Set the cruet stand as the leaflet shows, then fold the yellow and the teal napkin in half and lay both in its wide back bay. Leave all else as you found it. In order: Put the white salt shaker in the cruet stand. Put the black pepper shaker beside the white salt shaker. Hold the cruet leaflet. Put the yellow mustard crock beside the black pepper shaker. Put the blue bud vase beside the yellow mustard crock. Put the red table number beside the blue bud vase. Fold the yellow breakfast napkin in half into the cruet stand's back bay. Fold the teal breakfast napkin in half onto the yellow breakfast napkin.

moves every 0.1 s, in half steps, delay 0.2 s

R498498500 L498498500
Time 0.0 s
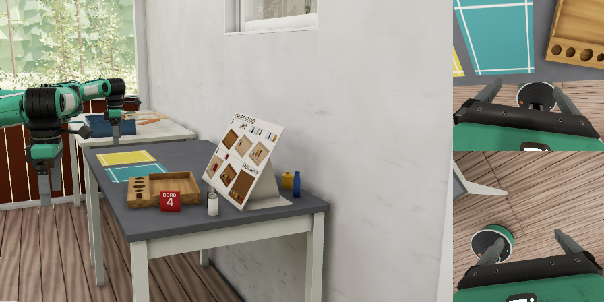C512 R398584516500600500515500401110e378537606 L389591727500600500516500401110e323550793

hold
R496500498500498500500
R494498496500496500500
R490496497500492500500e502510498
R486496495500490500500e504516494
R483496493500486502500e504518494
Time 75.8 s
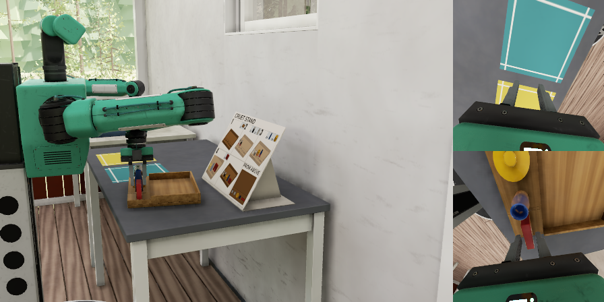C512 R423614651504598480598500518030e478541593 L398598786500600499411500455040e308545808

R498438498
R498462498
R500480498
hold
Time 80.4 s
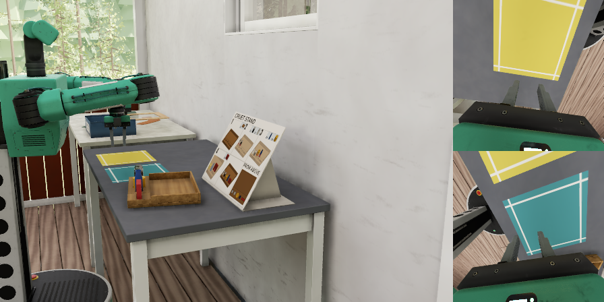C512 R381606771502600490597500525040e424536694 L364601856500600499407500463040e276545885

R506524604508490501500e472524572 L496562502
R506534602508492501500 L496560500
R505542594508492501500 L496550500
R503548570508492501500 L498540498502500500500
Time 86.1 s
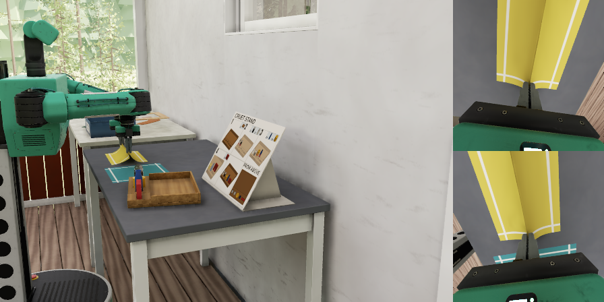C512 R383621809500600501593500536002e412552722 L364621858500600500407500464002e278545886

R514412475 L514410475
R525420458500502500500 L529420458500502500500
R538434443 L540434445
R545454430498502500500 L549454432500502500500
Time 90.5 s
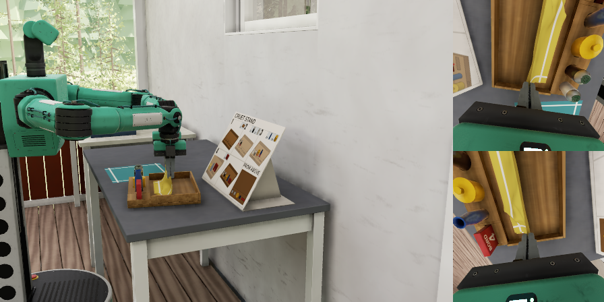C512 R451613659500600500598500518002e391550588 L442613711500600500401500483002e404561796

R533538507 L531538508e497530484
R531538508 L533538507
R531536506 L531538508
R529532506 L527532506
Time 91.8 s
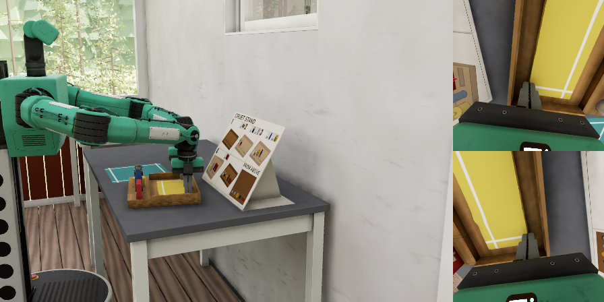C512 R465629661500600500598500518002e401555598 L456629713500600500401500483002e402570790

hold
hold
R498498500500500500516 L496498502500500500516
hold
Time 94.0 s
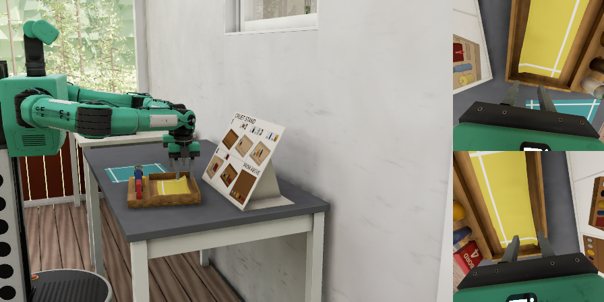C512 R461615672500600500598500520040e403551600 L448616723500600500402500480040e402565804

R449494596500494500500e538492551 L424494582500494502500
R445494595500494500500e539496557 L424496584500494502500
R441496591500494500500e534500554 L424496584500492502500
R435498589500494500500e535502559 L422498584500494502500
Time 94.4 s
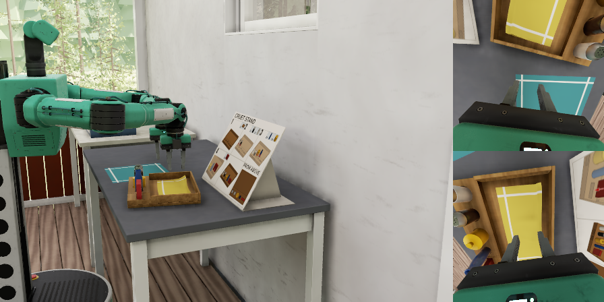C512 R451613693501600500597499525040e411549610 L433613740501600500403501475040e396564826

R430496584500494502500e530498556 L424498582500494502500
R426496582502492500500 L424498582500492502500
R422498576500492500500 L424502584500494502500
R420498574500494500500 L424502582500494500500
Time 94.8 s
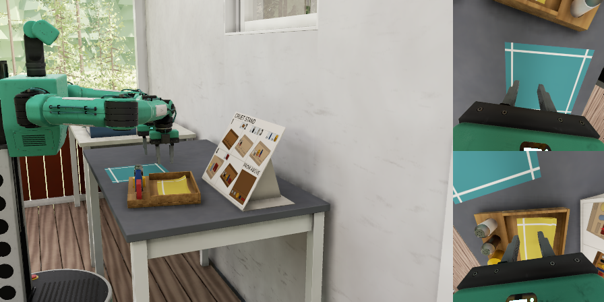C512 R437612713500600500596500529040e419548623 L417612759501600500404501470040e385565846

R419512570500494502500 L424514580502494502500
R427524566500494502500 L430524576502494502500e417502571
R446540548502494500500 L446538558500494502500e428506554
R464548531502496500500 L463546541
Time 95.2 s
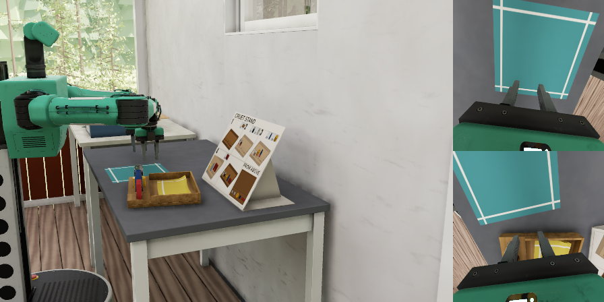C512 R420613730500600500594500534040e424550638 L400613777501600500406501466040e370566864

R483542511 L481540518
R494526502 L492526505502498500500
L498512500
R498502498 L498502498500500500500
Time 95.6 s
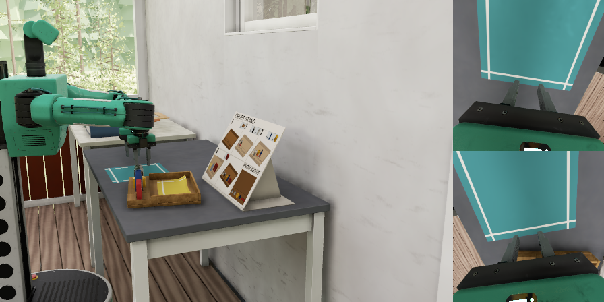C512 R412622737500600500593500537040e427555647 L392622786500600500407500463040e357569872

hold
hold
R500498500
hold
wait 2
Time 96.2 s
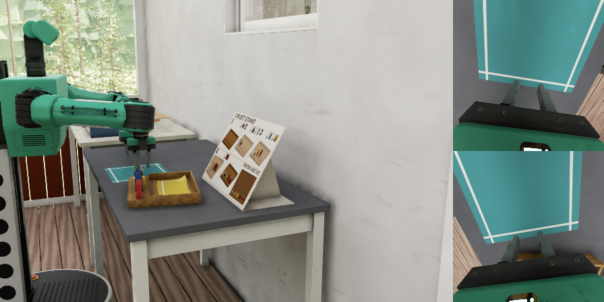C512 R411624738500600500593500537040e427556647 L392624786500600500407500463040e357570872

R500500498 L500500498
hold
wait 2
R498510498 L500510498
R498524500500498500500 L500522496
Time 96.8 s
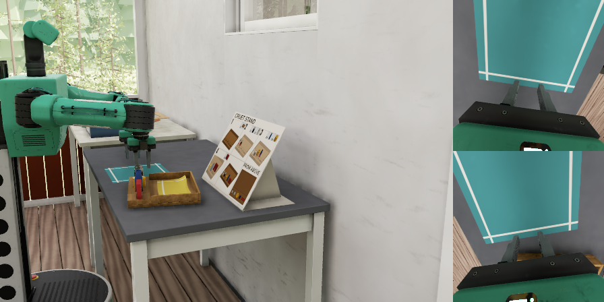C512 R412624737500600500593500537040e427556647 L392624786500600500407500463040e357570872

R500534502 L500532496
R500538502 L498536496500498500500
R500532502 L498530498
R498522500 L498522498
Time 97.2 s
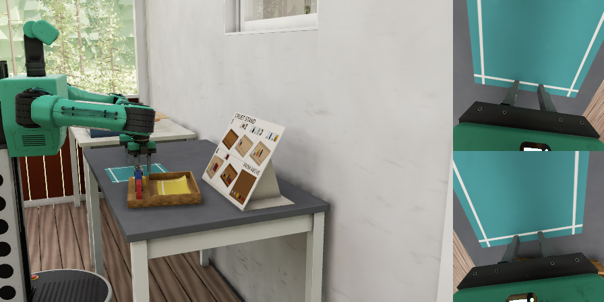C512 R412630738500600500593500538040e427559647 L392630786500600500407500463040e357572872

R498518500 L500516498
R498514500 L500514498
R498508498
L500510500
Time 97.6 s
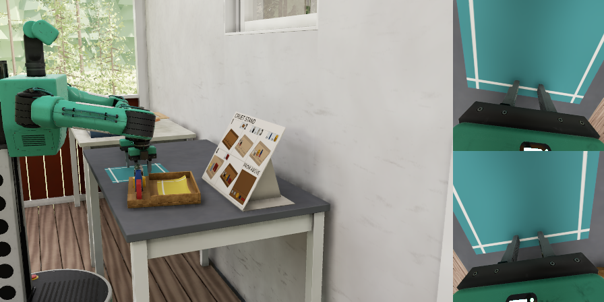C512 R412634738500600500593500538040e426562648 L392634785500600500408500462040e357575871

hold
hold
R498510500500500500490 L500510500500500500490
R498510500500500500490 L500510500500500500490
R500510498500500500490 L500510500500500500490
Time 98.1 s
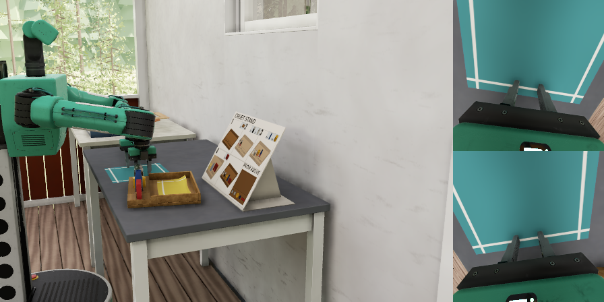C512 R412634738500600500593500538038e426562648 L392634785500600500408500462040e357575871

R500510498500500500490 L500510500500500500490
R500510498500500500490 L498510500500500500490
R500510498500500500490 L498510500500500500490
R500510498500500500494 L498510500502500500490
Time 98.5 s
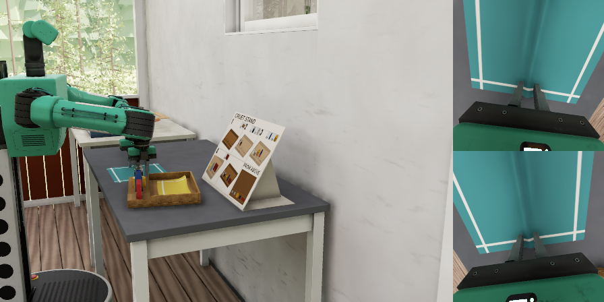C512 R412634738500600500592500538013e426562648 L392634785500600500408500462021e357575871

L500510500502500500493
hold
R500510498500500500497 L502510502500500500500
hold
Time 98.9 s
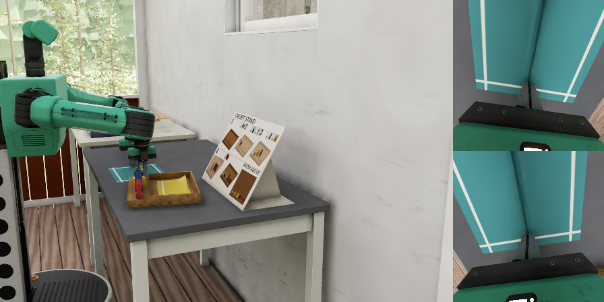C512 R412634738500600501592500538004e426562648 L392634785500600500407500462004e357575871

R500510498500500500505
hold
hold
R500500500 L500500500500500500500
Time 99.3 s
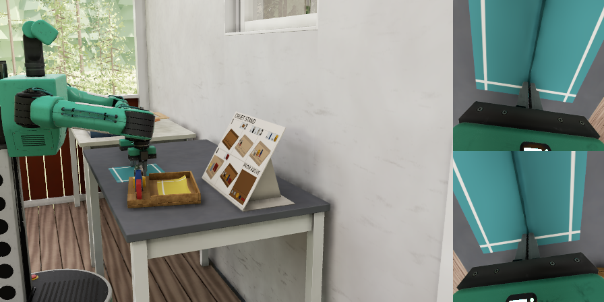C512 R412634738500600501592500538003e426562648 L392634785500600500407500462003e357575871

hold
hold
hold
hold
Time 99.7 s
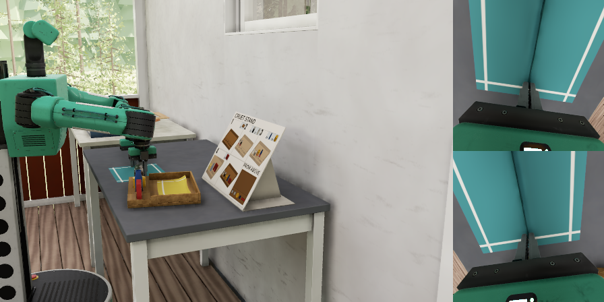C512 R412634738500600501592500538003e426562648 L392634785500600500407500462003e357575871

R500484496500500500495 L498486502500500500495
R502466494 L496470504502498500500
R500446496 L496448502
R498430498 L498430500
R500414498 L500414498
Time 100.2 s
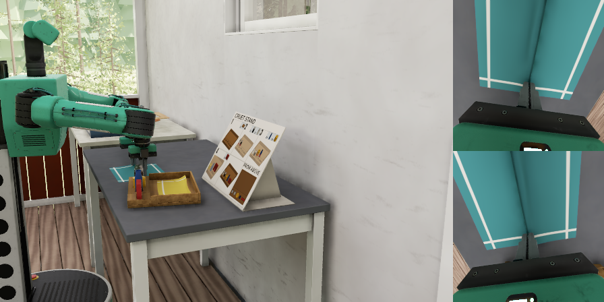C512 R412631738500600501592500538002e426560647 L392631786500600500408500462002e357574872

R502406496e500444494 L504406496e512478499
R507406487498502498500 L511406491500502500500e523450492
R514408479498504498500 L521410482500506500500
R525418464500506500500 L538418469500506500500
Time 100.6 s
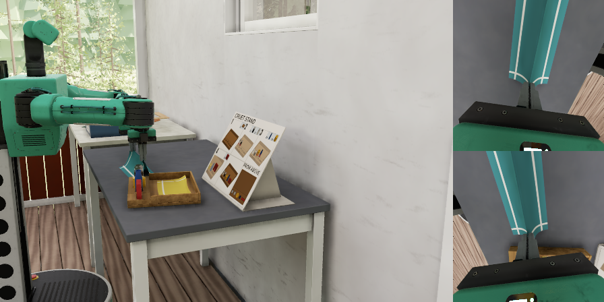C512 R412613737500600501592500538002e427550646 L392613786500600500408500461002e359567872

R538434453500506502500 L551434458500506500500
R552454442500506500500 L564452447500506500500
R557470435500506500500 L569470438500506500500
R561484429500508500500e473492436 L571484434500508500500
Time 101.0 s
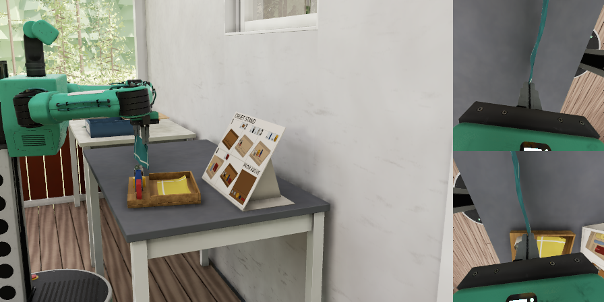C512 R418595730500600500594500535002e424541638 L400595780500600500406500466002e369556866

R559494427500508500500 L569496430500508498500
R552496424498506498500 L565500427500506498500
R544498418498506498500 L556498421500506498500e552488424
R533498411500508500500 L545498414500508498500
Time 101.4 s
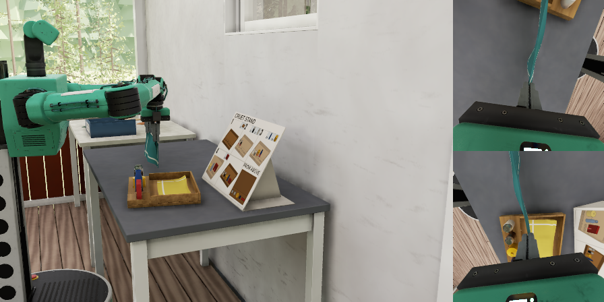C512 R432591715500600501596500530002e418540623 L416591765500600500404500471002e384554850

R523496406500508500500e454508429 L535498409500508498500
R513496403500506500500e448500430 L525498406500506498500
R503498404498506500500 L515500407500506498500
R495500404498508498500 L507502407498506500500
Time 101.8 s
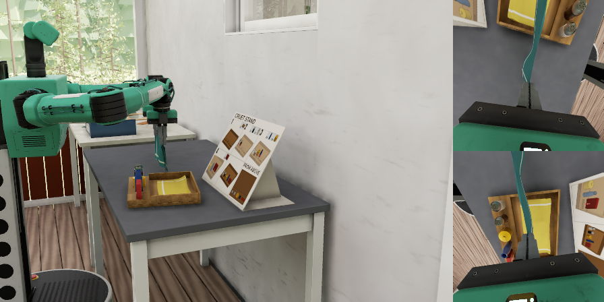C512 R440590696500600501597500525002e409542608 L427590747500600501403500476002e395551832

R489500407500508498500 L503502408498506500500
R487504411500506500500 L499508414500506498500
R488512421498504500500 L496514422500506498500
R493520440 L495520440
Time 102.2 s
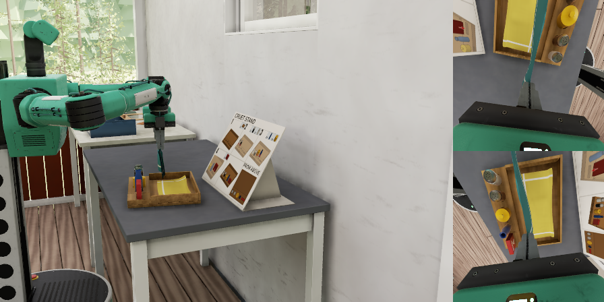C512 R440590674501600501598499520002e396544593 L429590726499600500402499480002e401551813

R496526454 L497528456
R498534468 L498538470
R500542480500502500500 L500544480
R512544495e500502500 L513544493
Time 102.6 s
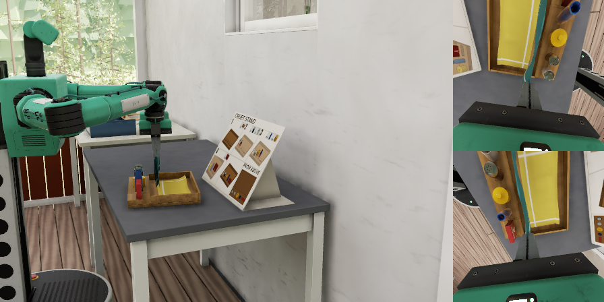C512 R438595660500600500598500518002e385547584 L429594711500600500402500482002e404553800

R524540502500500500500e515504509 L524540504
R533534507e523506516 L533536509
R537534509 L535534509
R539532509 L537536509
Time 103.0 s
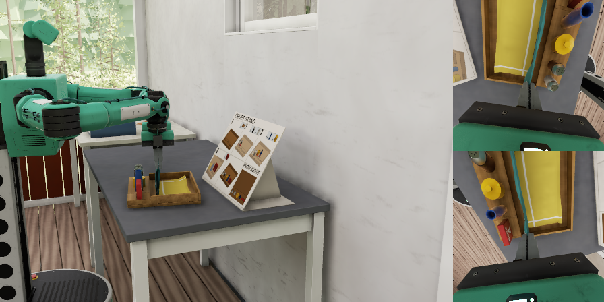C512 R441604657500600500598500518002e385549584 L432604709500600500402500482002e404558797

R537532509 L537534509
R535534507 L535536509e499510492
R535536507 L535536507
R535536507 L533536507
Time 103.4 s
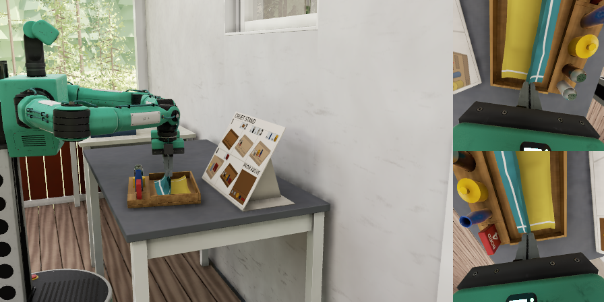C512 R450612659500600500598500518002e390551588 L441612710500600500402500482002e404562796

R533538507 L531538508
R533538505 L531540510
R531536508 L531538508
R527530506 L527532506
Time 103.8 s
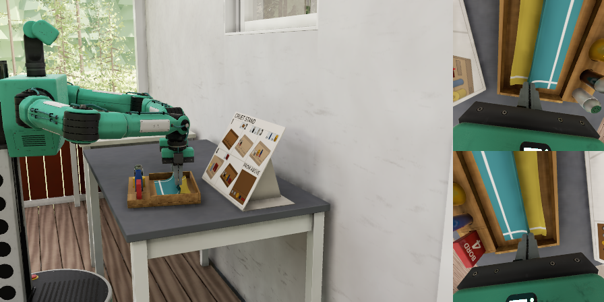C512 R458620660500600500598500518002e396553593 L449620712500600500402500482002e403565793

R520524504 L521524506
R510512503 L510512505
hold
hold
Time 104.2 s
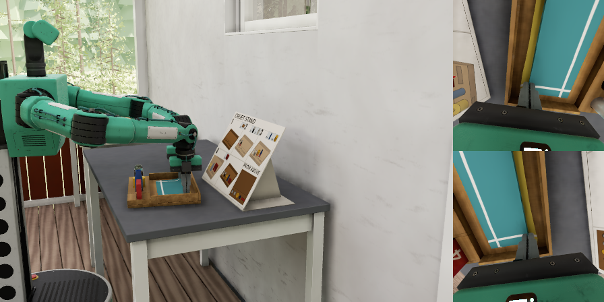C512 R464628661500600500598500518002e400556597 L455628713500600500402500482002e403568790

hold
hold
R498498502
L496498504
hold
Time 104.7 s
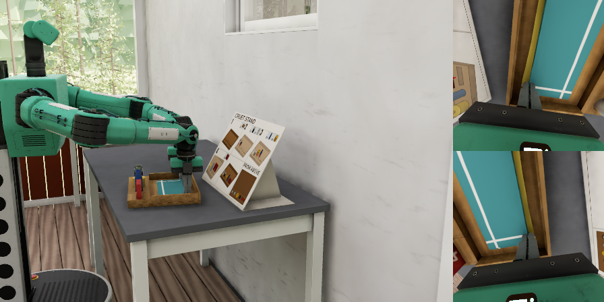C512 R465628661500600500598500518002e400557597 L456628713500600500402500482002e403568790

hold
hold
R496498502500500500516 L498498502500502500516
hold
R498498500 L498498502500500500500
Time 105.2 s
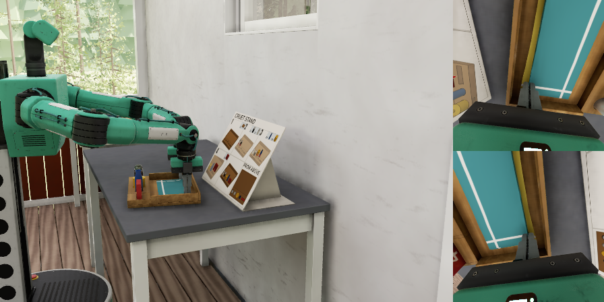C512 R465628662500600500598500518002e400557597 L455628713500600500402500482002e403568791

hold
hold
L498500500
hold
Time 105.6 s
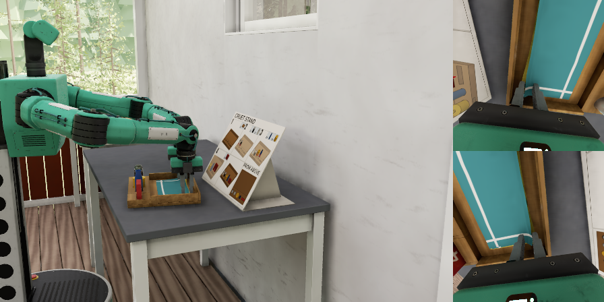C512 R465628661500600500598500518018e400557597 L456628714500600500401500483018e403568791

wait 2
R498482502500500500512 L498480502500500500512
R498462502 L498460502
R498438502 L498440502e506462502
R498420502e500470498 L498424500
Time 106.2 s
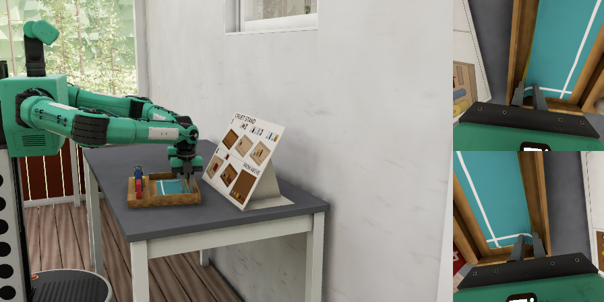C512 R465627662500600501598500518026e400556597 L456627714500600500401500483028e403568791

R496414500e498466498 L496414500e504470498
R492412501 L492412501e504458500
R480416498 L482414497
R467420495 L468418496
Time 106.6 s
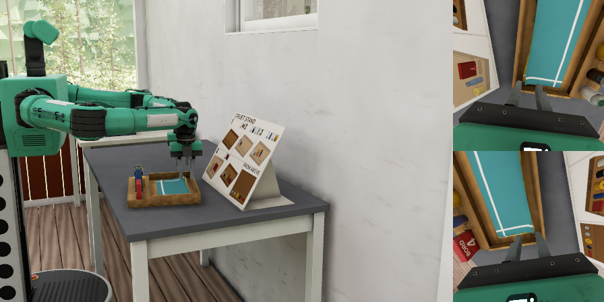C512 R465611662500600501598500518030e399550596 L455611713500600500401500483030e404560791

R451430494 L451430494
R443440492 L443442492
R447458492 L449460492
R461476495 L463476495
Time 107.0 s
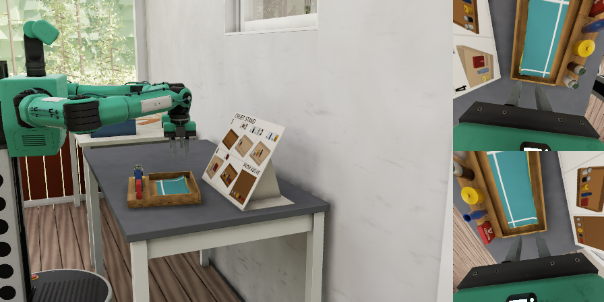C512 R458594660500600501598500518030e395545592 L449594712500600500401500483030e404551794

R480490500 L480488498
hold
hold
R498498500
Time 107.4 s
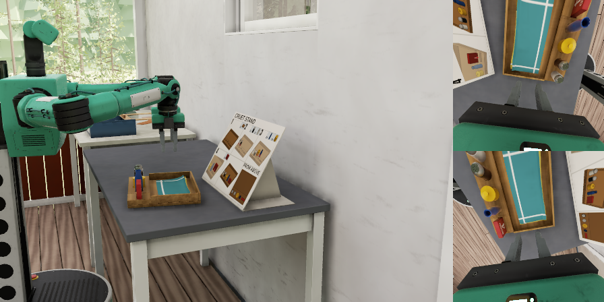C512 R450588659500600501598500518030e391544588 L441588711500600500401500483030e404549795

hold
hold
hold
hold
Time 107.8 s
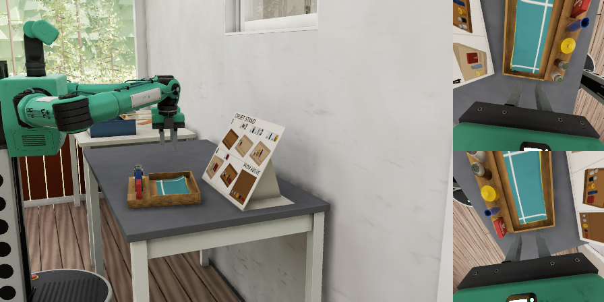C512 R450588659500600501598500518030e390544588 L441588711500600500401500483030e404549795

hold
hold
hold
hold
